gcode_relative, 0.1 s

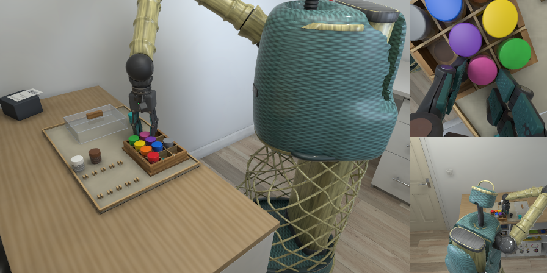R 597 41 66, 1 0 -100, 98 -21 1, 43. Base. Camera 494 992 623, -10 -84 -53, -99 11 2

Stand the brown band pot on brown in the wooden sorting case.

G91 G1 X0.1 Y-0.1 Z1.8 A0.0 B0.0 C0.0 S50.3
